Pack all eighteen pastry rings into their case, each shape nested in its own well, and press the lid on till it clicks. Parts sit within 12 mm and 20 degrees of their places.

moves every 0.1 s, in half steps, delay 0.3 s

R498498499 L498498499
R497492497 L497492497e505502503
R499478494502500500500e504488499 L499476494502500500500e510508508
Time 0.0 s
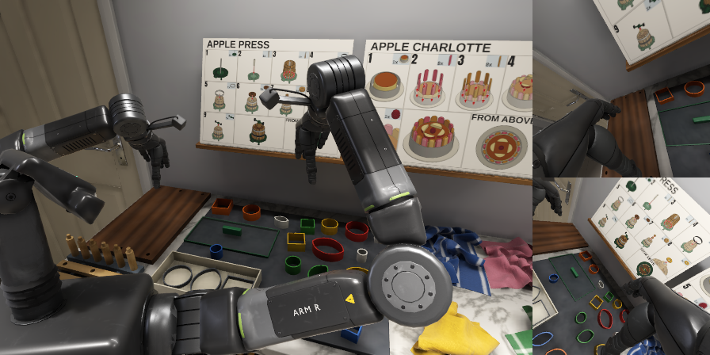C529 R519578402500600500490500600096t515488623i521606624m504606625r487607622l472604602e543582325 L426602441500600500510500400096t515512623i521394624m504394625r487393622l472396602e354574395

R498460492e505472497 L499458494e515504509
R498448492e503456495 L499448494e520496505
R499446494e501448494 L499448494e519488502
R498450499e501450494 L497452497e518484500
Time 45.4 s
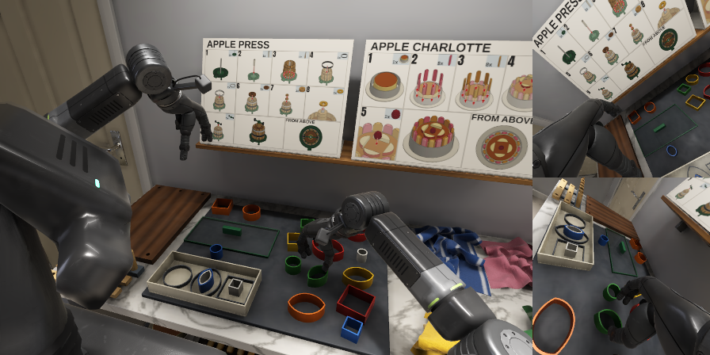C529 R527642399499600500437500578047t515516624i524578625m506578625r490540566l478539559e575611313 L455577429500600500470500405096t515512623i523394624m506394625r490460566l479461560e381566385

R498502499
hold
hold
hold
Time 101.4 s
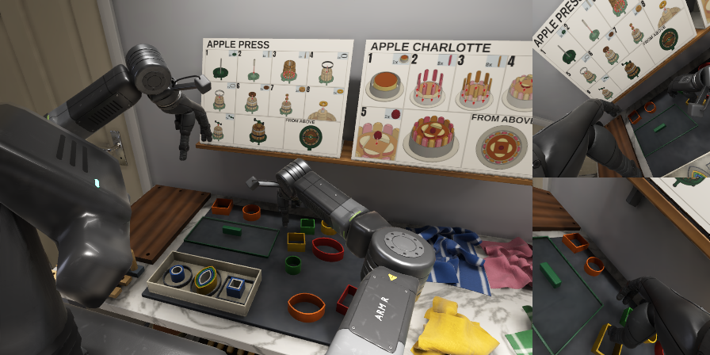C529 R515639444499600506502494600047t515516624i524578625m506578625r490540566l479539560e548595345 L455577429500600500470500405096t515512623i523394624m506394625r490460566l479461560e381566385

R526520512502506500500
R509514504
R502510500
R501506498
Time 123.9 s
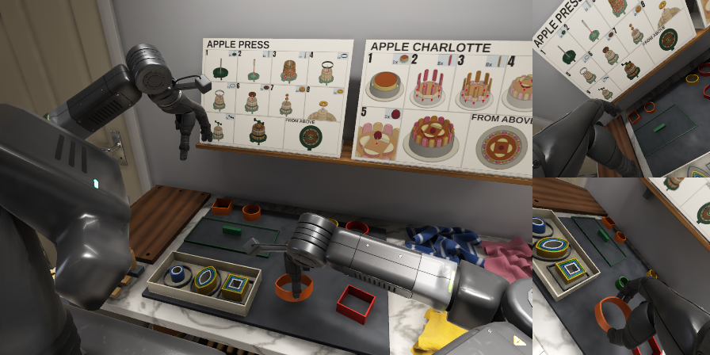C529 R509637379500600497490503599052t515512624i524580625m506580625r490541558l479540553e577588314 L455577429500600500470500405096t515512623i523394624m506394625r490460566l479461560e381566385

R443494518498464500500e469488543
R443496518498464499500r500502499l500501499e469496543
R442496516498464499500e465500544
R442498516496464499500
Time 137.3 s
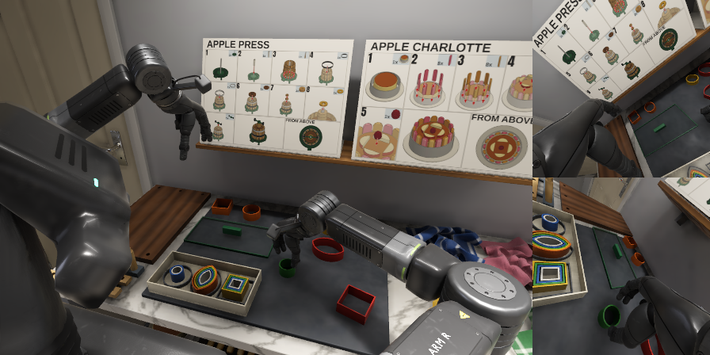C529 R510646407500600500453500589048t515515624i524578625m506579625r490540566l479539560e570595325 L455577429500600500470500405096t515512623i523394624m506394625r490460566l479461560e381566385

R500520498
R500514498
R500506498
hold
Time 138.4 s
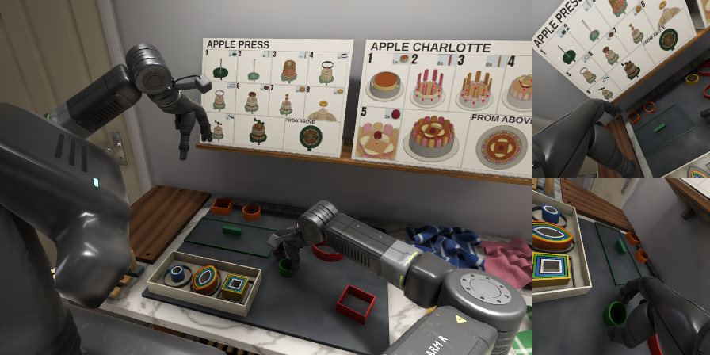C529 R510652407500600500453500588048t515516624i524578625m506578625r490540566l479539560e570598325 L455577429500600500470500405096t515512623i523394624m506394625r490460566l479461560e381566385

R500500498t501500500i499500500m500500501
Rt501506499i499498500m500498500r500500499l500500499
R500496498t501514497i499495499m500495498r500500497l501500497
R500482498t501517496i499492498m500492497
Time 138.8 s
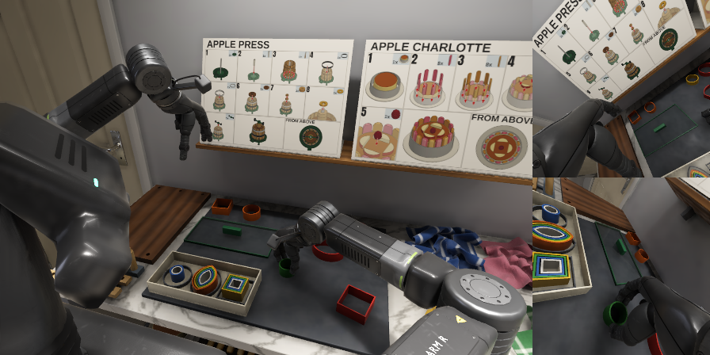C529 R510652407500600500453500589039t515520624i524573625m506574625r490540566l479539560e570598324 L455577429500600500470500405096t515512623i523394624m506394625r490460566l479461560e381566385

R500466498r500500497l501501497
R496450499t501516497i499491499m500491498r500500497l501500497
R487442499500502500500r500500497l500500498
R468448497498504500500r500500497l500500498
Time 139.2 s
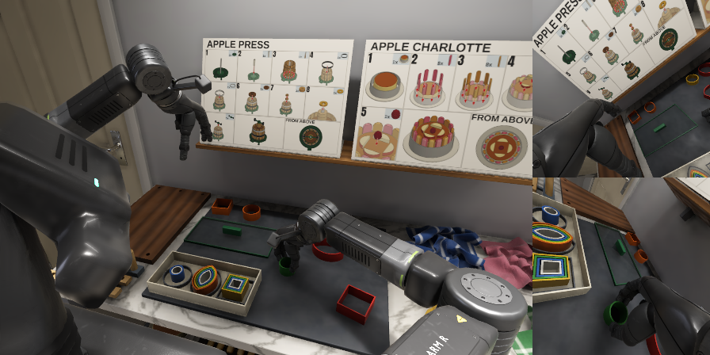C529 R510649407500600500454500589036t515522624i523573625m506574625r490540563l479539557e570597324 L455577429500600500470500405096t515512623i523394624m506394625r490460566l479461560e381566385

R446458497496506501500r500500497l500500498e477472530
R421472497494508499500e460474547
R404482497492510500500t501517496r499501498l500501498e449480554
R396490497490510500500e440486558
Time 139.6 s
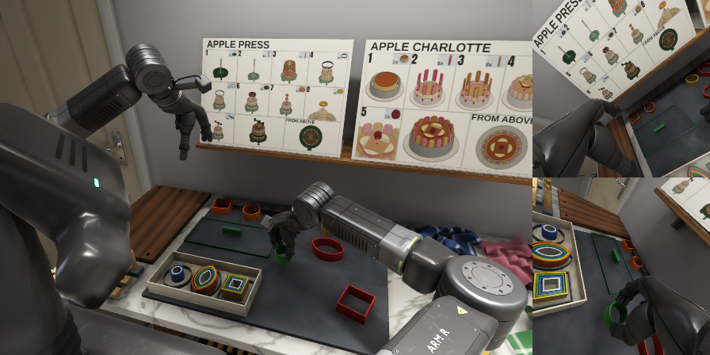C529 R503639407500600499456501590036t515521624i523572626m506573625r491540559l479539554e568592328 L455577429500600500470500405096t515512623i523394624m506394625r490460566l479461560e381566385

R398492496492510502500e437488555
R398494494492510502500r500501499l500501499e429492555
R396494495492512502500e422488552
R396500495492512502500
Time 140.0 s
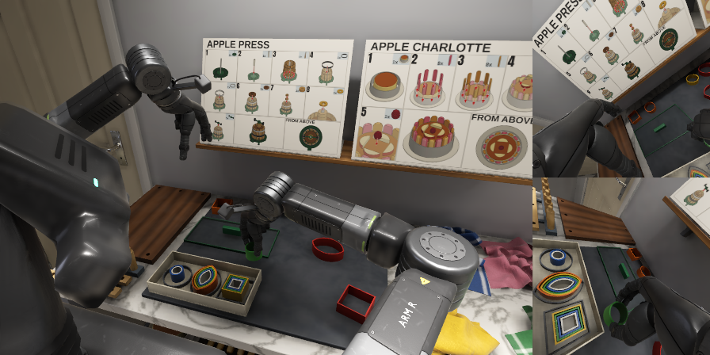C529 R483637406499600492463507592036t515522624i524572626m506573625r490541557l479540552e556588340 L455577430500600500470500405096t515512623i523394624m506394625r490460566l479461560e381567385

R398504496492510502500r500502499l500501500
R400506496492510502500
R402506495492510502500
R414508494494510501500
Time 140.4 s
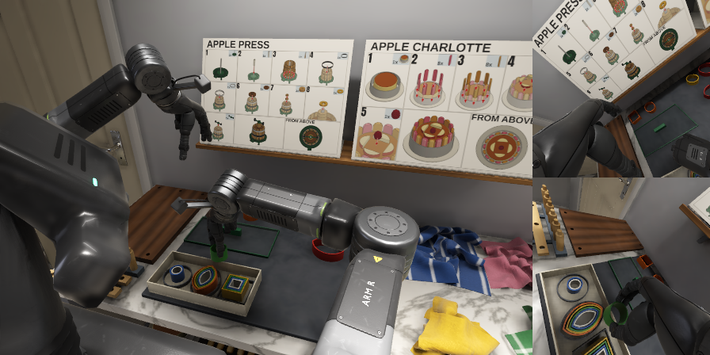C529 R460637406497599486470513595036t515522624i524572626m506573625r490542556l478541551e539587350 L455577429500600500470500405096t515512623i523394624m506394625r490460566l479461560e381566385

R431510494497508503500e434500518
R456512496499506502500
R477510497
R491510498
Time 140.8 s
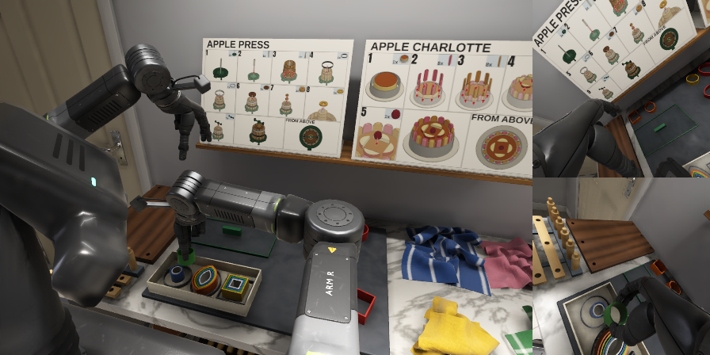C529 R442639405495598481477517596036t515522624i524572626m506573625r490543556l478542551e522588356 L454577430500600500470500405096t515512623i523394624m506394625r490460566l479461560e381566385

R499508496
R501504496498500500500
R501500498
hold
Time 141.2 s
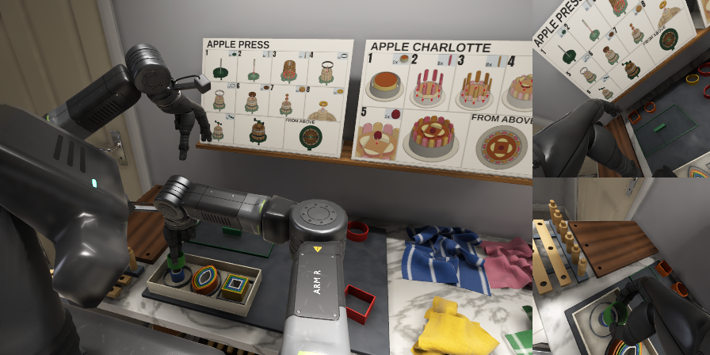C529 R438642405494598481478517596036t515522624i524572626m506573625r490543556l478542551e519589356 L455577429500600500470500405096t515512623i523394624m506394625r490460566l479461560e381566385

hold
hold
R501500498500500502500
R503506497499500506500
R503508497499502506500
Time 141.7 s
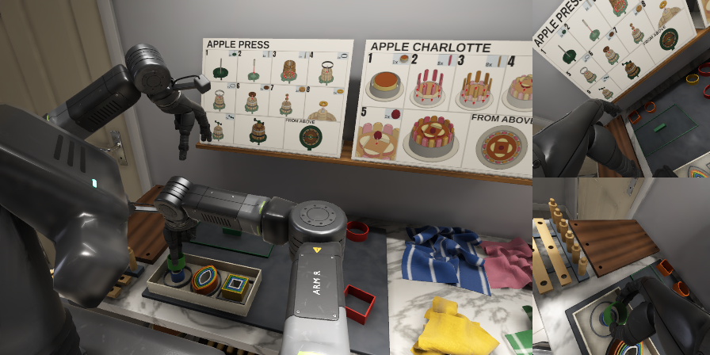C529 R438642405494598480478518596036t515522624i524572626m506573625r490543556l478542551e519589356 L454577429500600500470500405096t515512623i523394624m506394625r490460566l479461560e381566385

R503508497
R501506496
R500504492
R499500488506500499500
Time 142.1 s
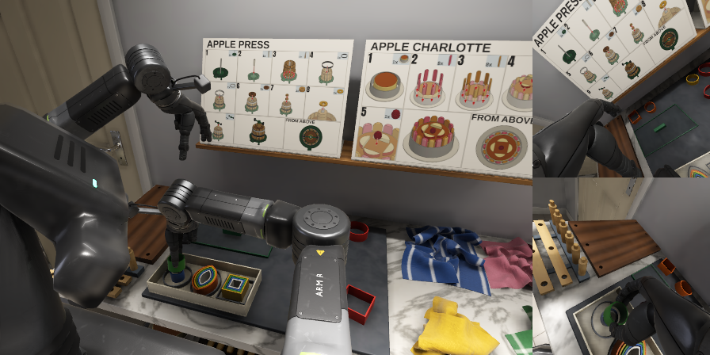C529 R438643405491597480478518596036t515522624i524572626m506573625r490543556l478542551e520591356 L455577430500600500470500405096t515512623i523394624m506394625r490460566l479461560e381566385

R499502488516500496500
R497504488521498495500
R498508490523500492500e498510500
R500508490523500492500e498522500
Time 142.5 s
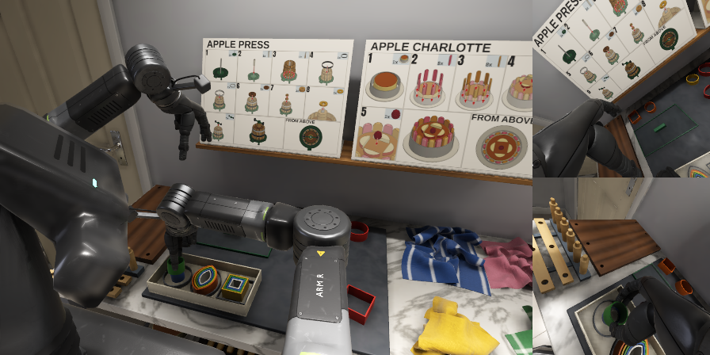C529 R438645404492598485478513597036t515522624i524572626m506573625r490543556l478542551e521591356 L454577430500600500470500405096t515512623i523394624m506394625r490460566l479461560e381566385

R498508492516500496500e500524500
R501508496506500499500e500518498
R501510498e500518498
R501510498e500518498
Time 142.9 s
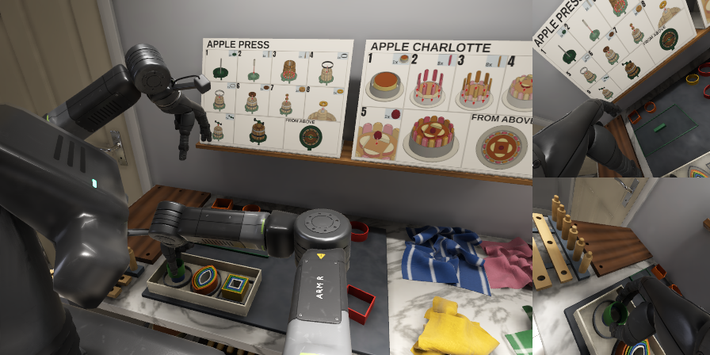C529 R438647403496600499478500598036t515522624i524572626m506573625r490543556l478542551e521594356 L454577429500600500470500405096t515512623i523394624m506394625r490460566l479461560e381567385

R501512496e500518500
R501508498e500514500
R501508498e500516498
R501506498e500514498
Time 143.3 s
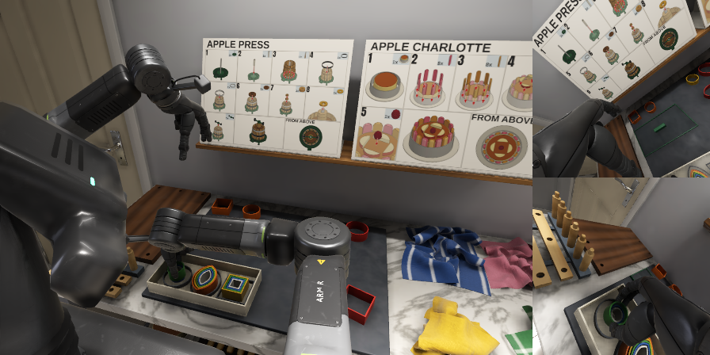C529 R438650403497600499478500598036t515522624i524572626m506573625r490543556l478542551e521598356 L454577430500600500470500405096t515512623i523394624m506394625r490460566l479461560e381566385

hold
hold
hold
hold
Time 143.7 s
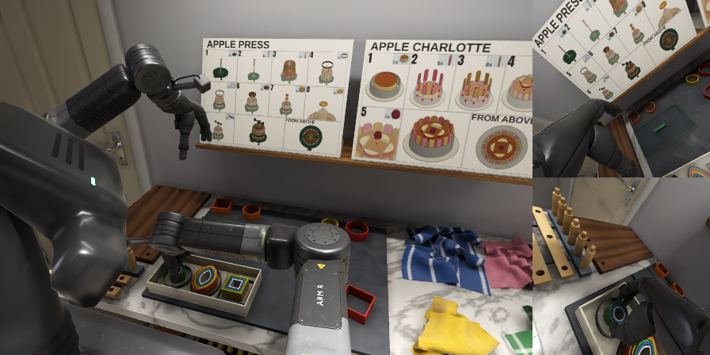C529 R438651403497600499478500598036t515522624i524572626m506573625r490543556l478542551e521600355 L455577429500600500470500405096t515512623i523394624m506394625r490460566l479461560e381566385

hold
R501500498t500509499i500495499m499495499
Rt500501500i500499500m500499500
R501502498t500499500i500501500m500501500
Rt500499500i500502500m501502500
Rt500498500i500502500m500502500
R501496498t500498500i500503500m500503500
R501484498t500493500i500508500m500507500r500499502l500499501
R501470498t500493500r500499504l501498505
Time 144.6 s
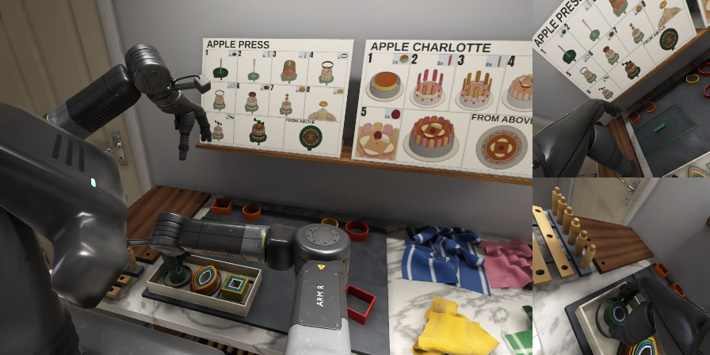C529 R438652403497600499478500598040t515520624i524574626m506575625r490543556l478542551e521600355 L454577429500600500470500405096t515512623i523394624m506394625r490460566l479461560e381566385

R504458499r500497505l500499503
R511452501500502500500r500499506l501499505
R529456509500504500500l501499504
R550464519502506500500r500501503
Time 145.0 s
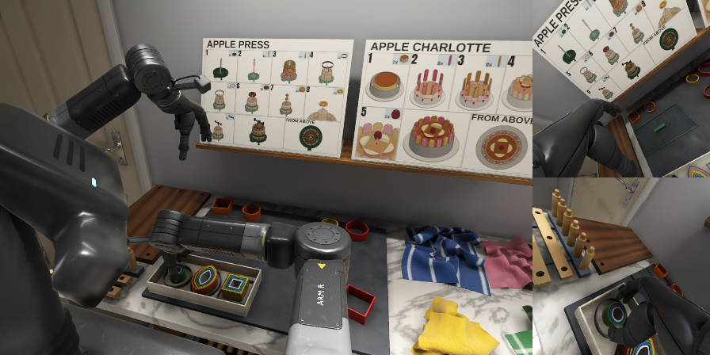C529 R438649403497600499478500598052t515514624i524581626m507581626r490542558l478541553e521599355 L455577430500600500470500405096t515512623i523394624m506394625r490460566l479461560e381566385

R576476531502510500500r500500502l500500502
R590482538502512500500l500500501e557486482
R596484540502514500500r500499501
R594486539502514500500
